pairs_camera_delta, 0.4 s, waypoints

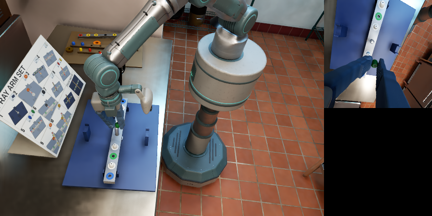R -149 56 849, 7 64 77, 100 -4 -5, 16. Base. Camera 1777, 10 -64 -76

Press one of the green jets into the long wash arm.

position x=-21 y=+84 z=+17 rotation rx=-0.6 ry=+0.4 rz=+0.8 grip=-5
